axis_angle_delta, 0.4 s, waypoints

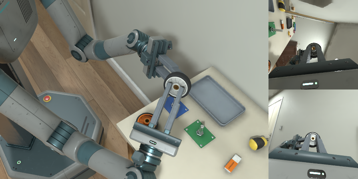R 636 -168 1017, 23 85 47, 97 -26 -1, 23. L 647 -122 999, 59 -77 24, 10 36 93, 23. Camera 614 -619 1619, -12 58 -81, 98 18 -1

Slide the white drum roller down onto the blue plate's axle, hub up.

right position: 0.0 0.0 0.0; rotation: -0.97 -0.25 0.00 0.6; gripper: 3.8
left position: 0.0 0.0 0.0; rotation: -0.77 -0.63 -0.09 0.1; gripper: 0.0
